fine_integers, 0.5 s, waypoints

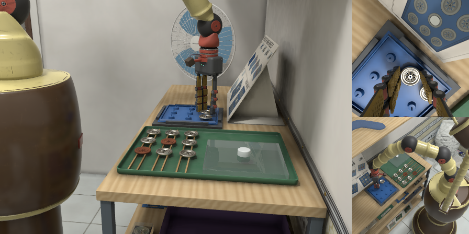R 603 219 44, 0 0 -100, 54 -84 0, 43. Camera 394 -990 388, 8 95 -30, 100 -8 0
60283,21886,4386,30158,8772,-11,4264

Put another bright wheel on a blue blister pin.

60282,21886,4386,30116,8614,95,5764
